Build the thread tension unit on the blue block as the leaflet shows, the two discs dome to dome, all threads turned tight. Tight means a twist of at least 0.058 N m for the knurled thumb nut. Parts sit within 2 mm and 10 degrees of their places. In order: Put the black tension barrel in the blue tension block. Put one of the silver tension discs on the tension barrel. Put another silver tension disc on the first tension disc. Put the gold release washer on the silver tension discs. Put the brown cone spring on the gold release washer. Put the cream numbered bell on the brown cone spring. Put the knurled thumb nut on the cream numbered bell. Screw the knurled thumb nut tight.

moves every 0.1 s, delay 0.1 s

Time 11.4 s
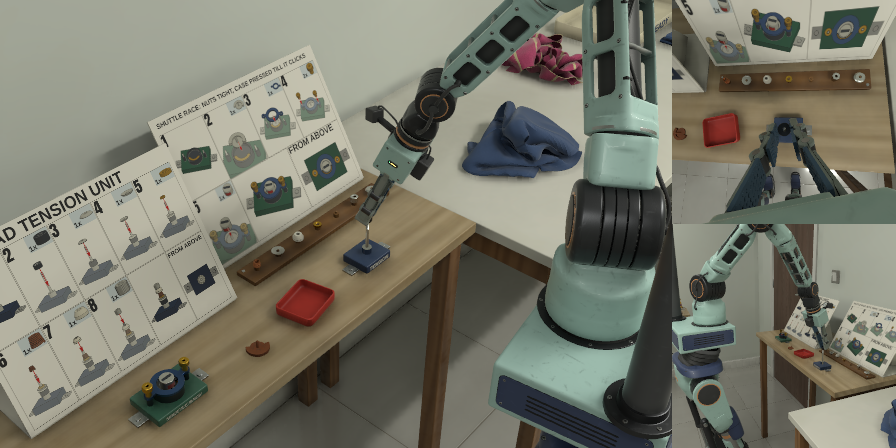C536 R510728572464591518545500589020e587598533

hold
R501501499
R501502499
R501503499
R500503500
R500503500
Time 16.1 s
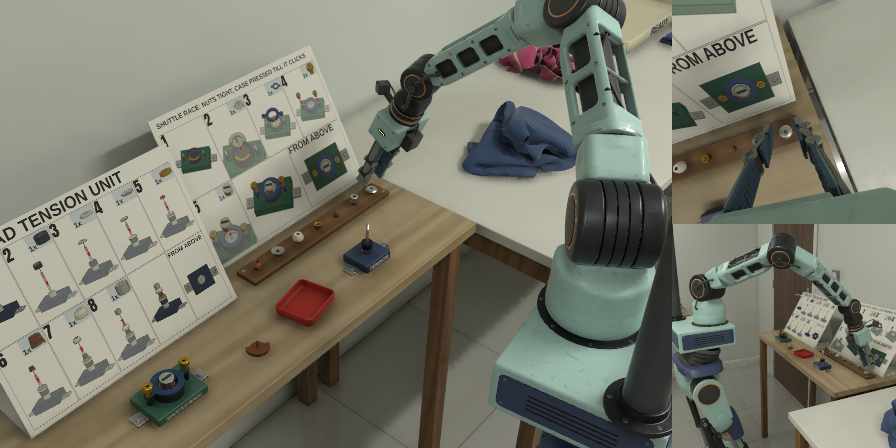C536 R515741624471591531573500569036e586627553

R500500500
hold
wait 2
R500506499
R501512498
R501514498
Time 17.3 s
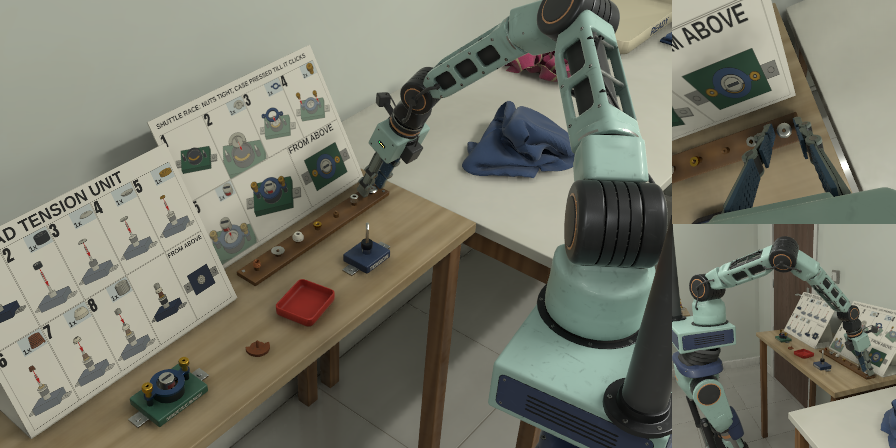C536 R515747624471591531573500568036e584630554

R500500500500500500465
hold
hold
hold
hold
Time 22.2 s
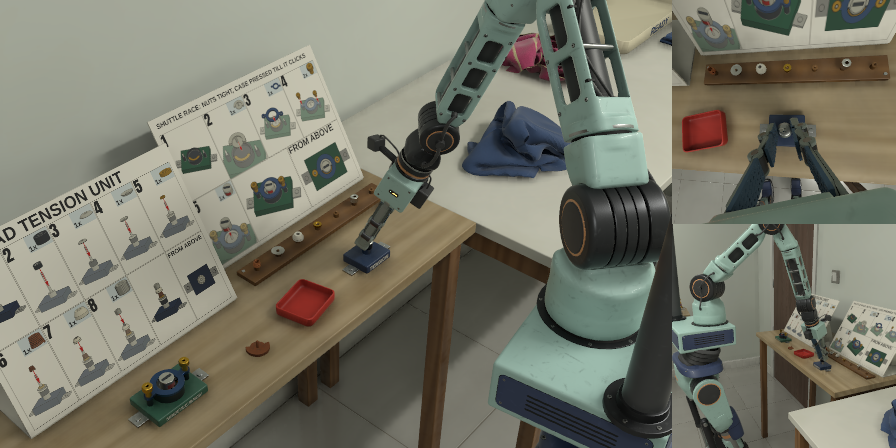C536 R511741572462591519545500589024e568600535

hold
hold
hold
R499492500
R499483500
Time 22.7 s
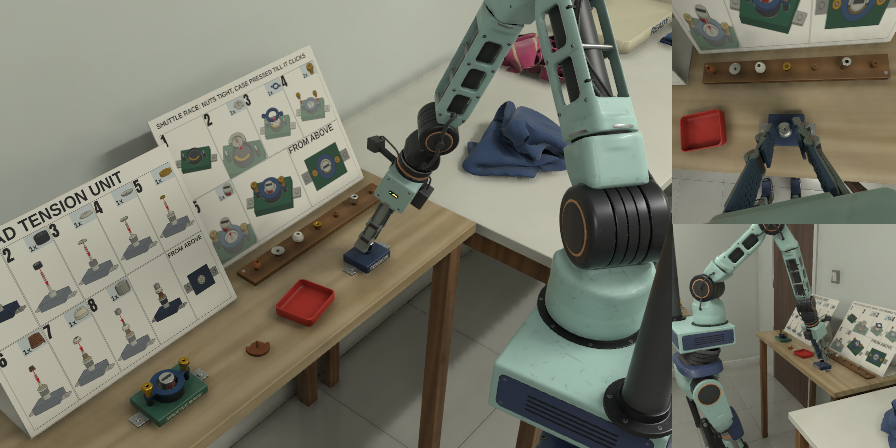C536 R511742572463591519545500589032e568600535

R500473500
R497467500500500501500
R484470501500501501500
R469479501500502500503e491497497
R455491500499503499500e468501500
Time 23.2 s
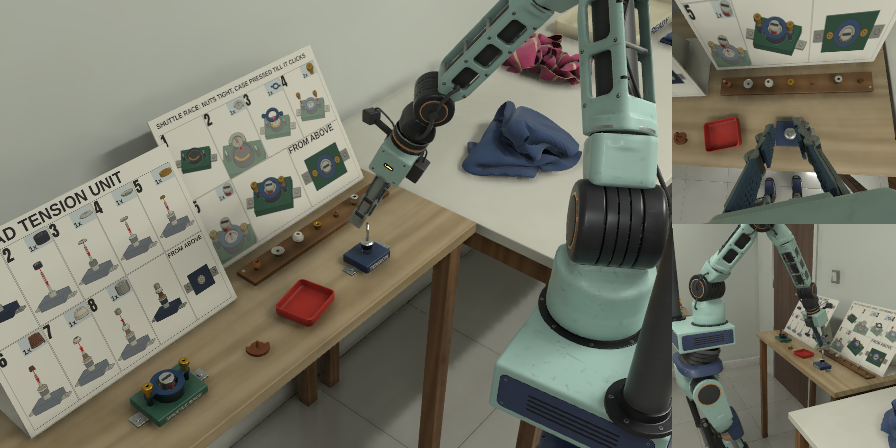C536 R506727572463591520546500589032e584598534

R449499500499505499500e458506503
R447506501500506499500
R448512501500505500500
R453519501500505500500
R461523501500504499500
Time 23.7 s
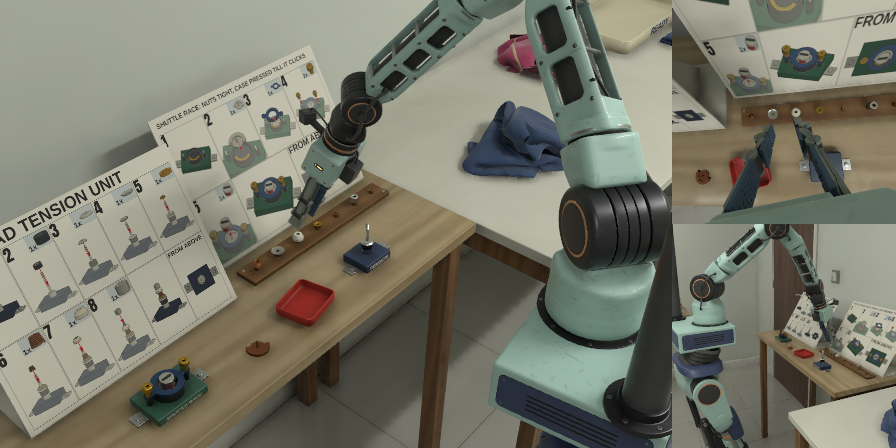C536 R479729572466592521554501584035e563602536

R473524501501503499500
R485522501
R494515501
R499509501
R500505500
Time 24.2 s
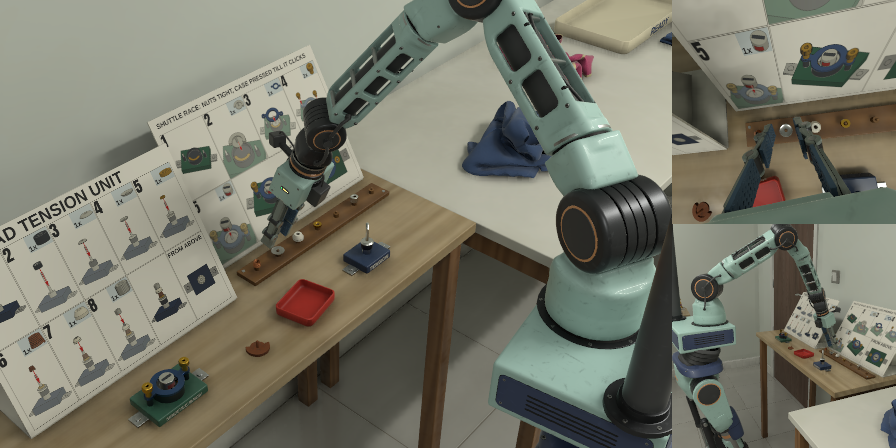C536 R469740573468592523557500582035e547612537

R500504500
hold
hold
R500500500
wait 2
R501506499
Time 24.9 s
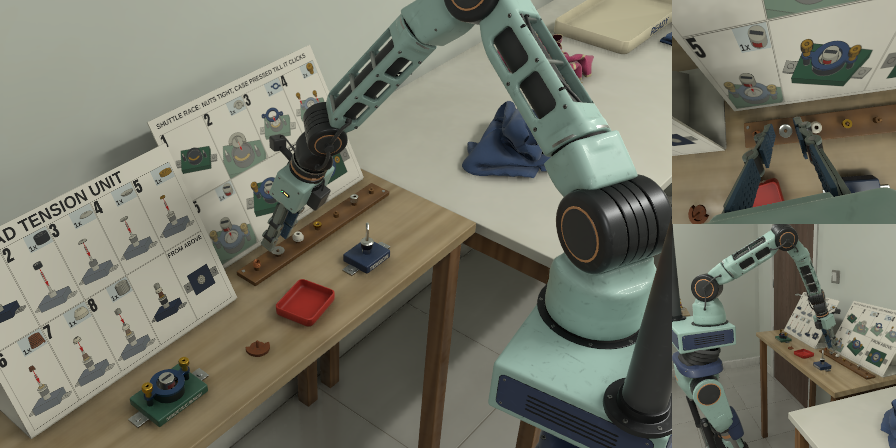C536 R468741573468592523557500582035e546612537

R501511499
R501513499
R500510500
R500506500
R500503500
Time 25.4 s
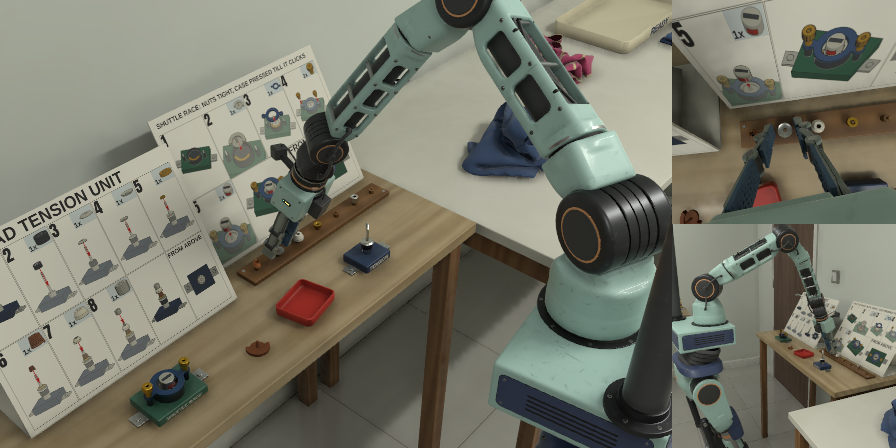C536 R469746572468592523557500582035e543615537

hold
hold
hold
R500500500500500500465
hold
hold
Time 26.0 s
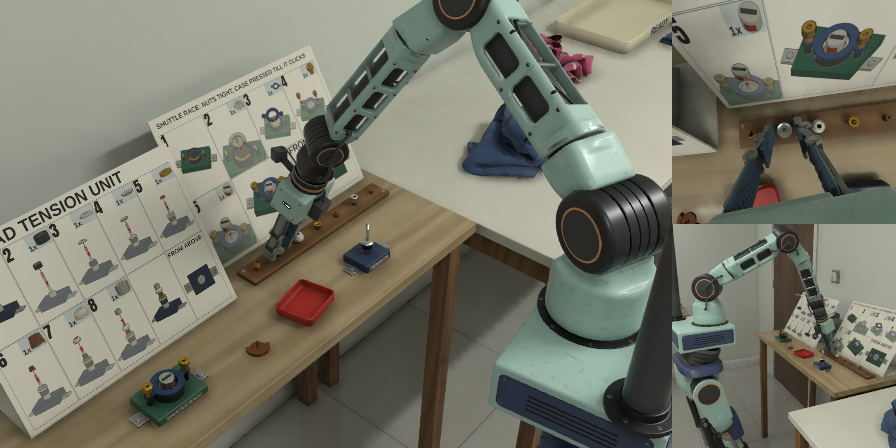C536 R469747572468592523557500582032e543615537

hold
hold
hold
hold
hold
R500493500
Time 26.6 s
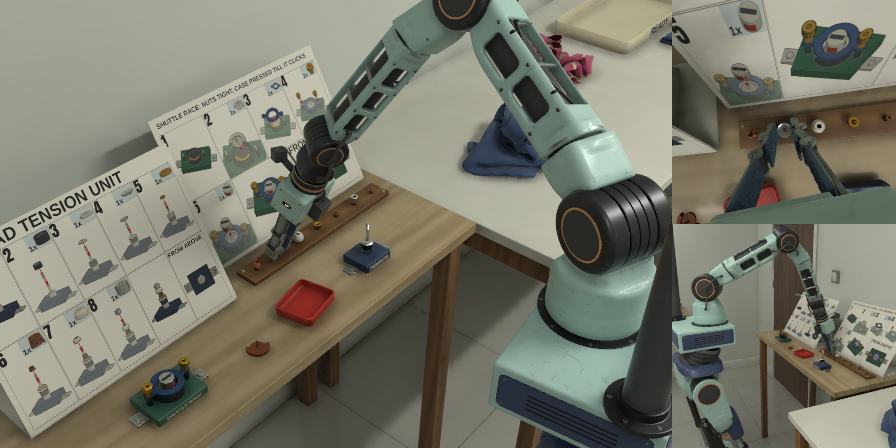C536 R469747572468592523557500582024e543615537

R502484500
R511473500500499500500
R522467500499497500500
R533467500499496501500
R543472500499495500500
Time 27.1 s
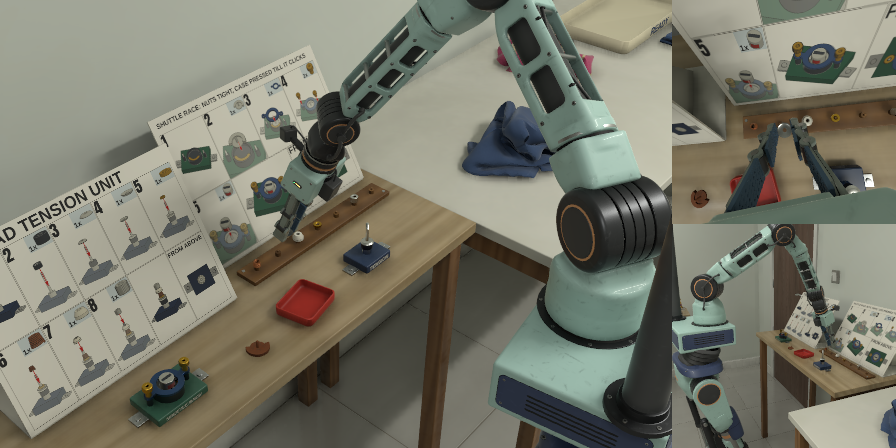C536 R475735573467592522555500584024e552608536

R548479499499495500500
R550486500499495500500
R549492500499495500500
R544497500500496500500
R534502500500497500500
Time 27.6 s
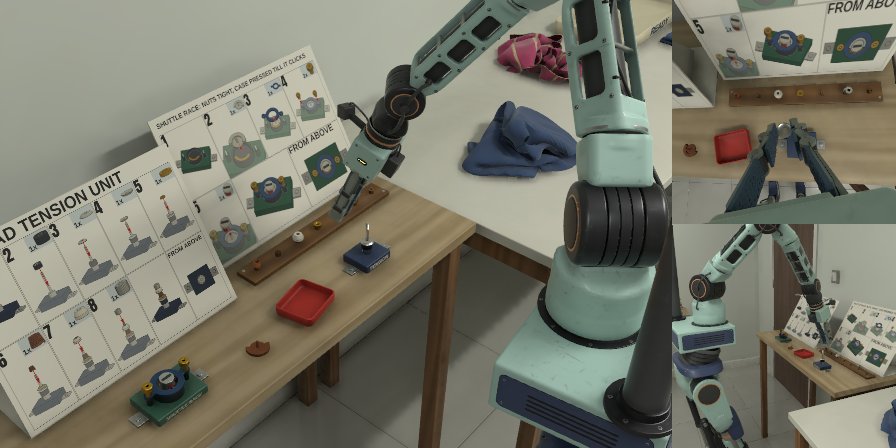C536 R501726572465592519547500588024e578599535

R524505500
R514507500
R506507500
R501505500
R500503500
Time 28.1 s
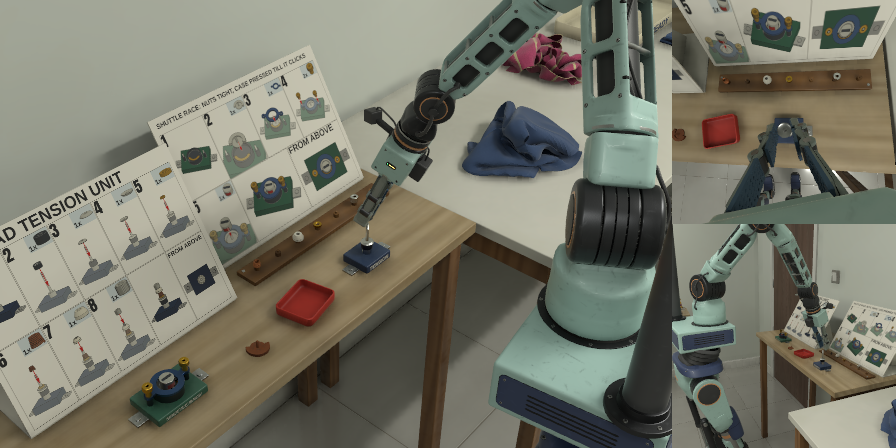C536 R510729572464592518545500589024e586598534

R500502500
hold
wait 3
R501501500
R502501499
R502501499
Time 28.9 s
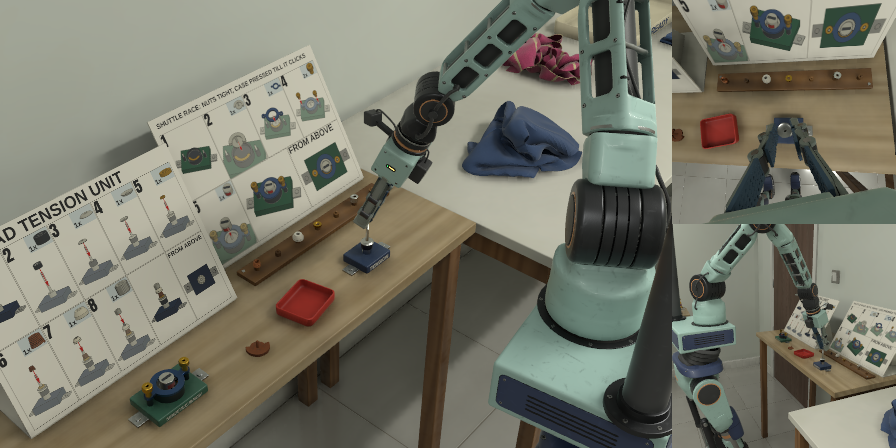C536 R510729572464592518546500589024e585599534

R501501500
R500503500
R500504500
R500504500
R500503500
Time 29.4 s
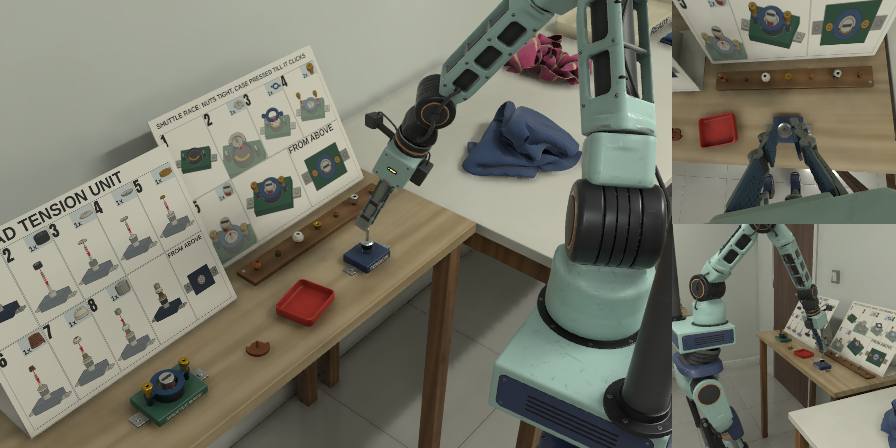C536 R511731572464592518546500589024e584599535

R500502500
hold
hold
hold
R500506500
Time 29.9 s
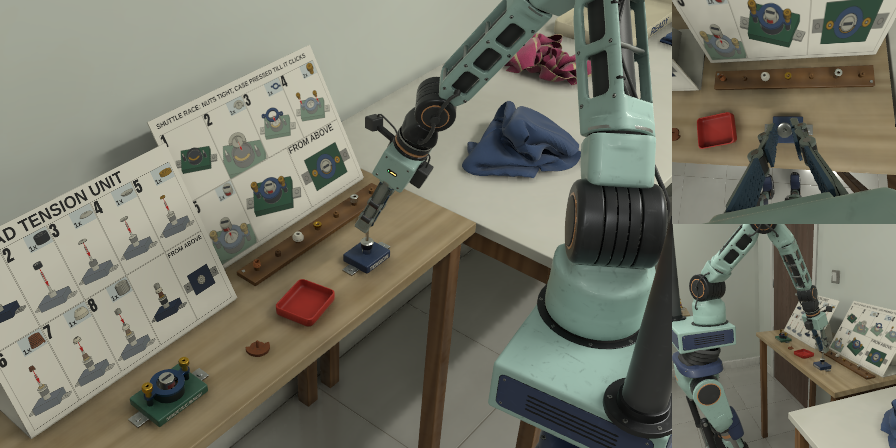C536 R511732572464592518545500589024e584599535

R500513500
R500518500
R500518500
R500514500
R500508500500500499510
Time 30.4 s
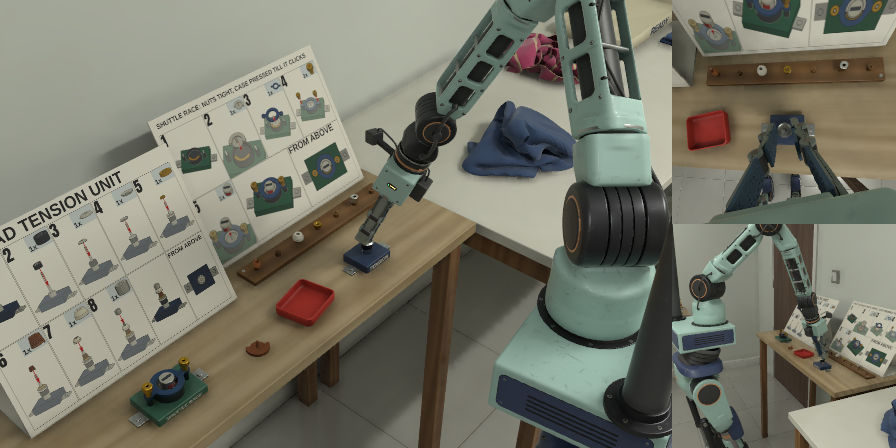C536 R511739572464592518545500589024e576601536

R500502500500500499508
hold
R500500500
hold
hold
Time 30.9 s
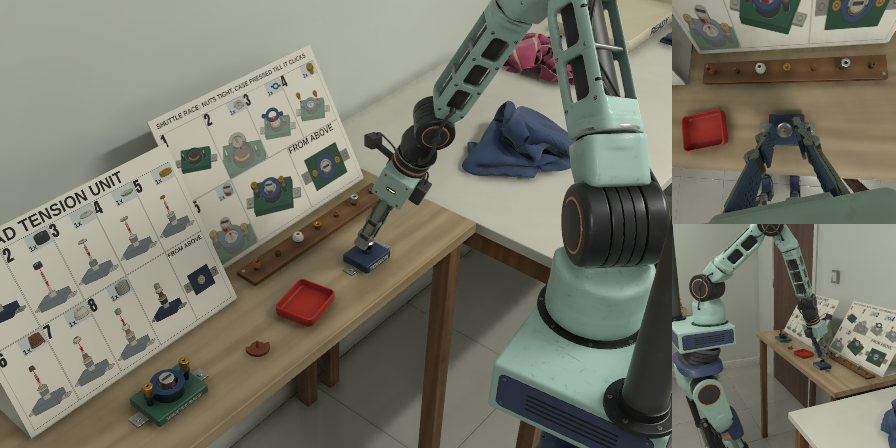C536 R511741572465592518545500589032e573601536

hold
R500492500
R499483500
R499473502
R496468504500501501497
R485473514500503501500
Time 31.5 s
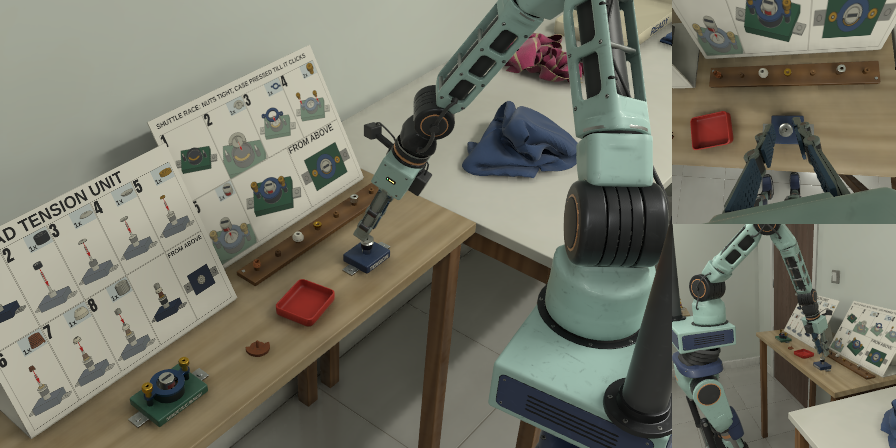C536 R510734572465592518546500589032e582600536

R472484524500506500500
R464499530499508500500
R463509533500510500500
R466519531501510500500
R470525527501509501500
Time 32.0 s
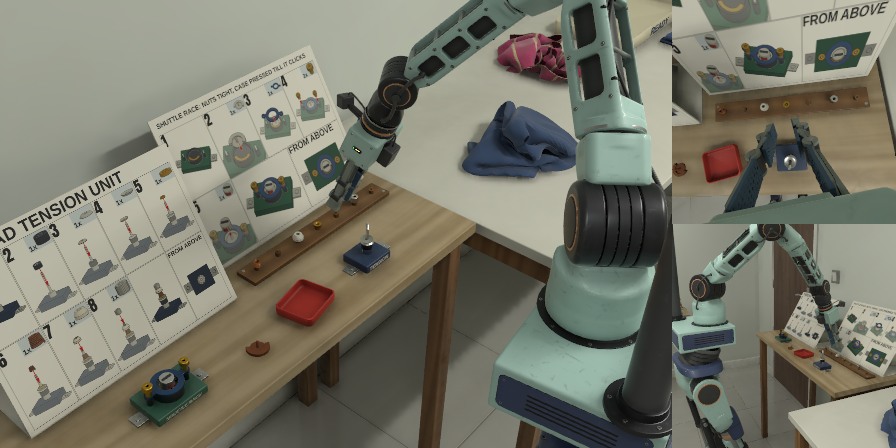C536 R496728585467592522556500583029e577605540

R481526518501506501500
R491523510501504500500
R496517504
R498510502
R500505500
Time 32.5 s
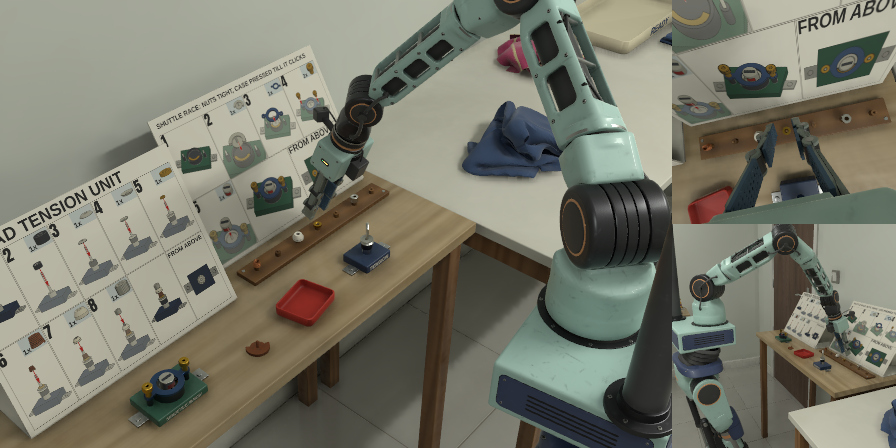C536 R487740593470592525564500577029e564616546

R501503500
R501502500
R500502500
hold
hold
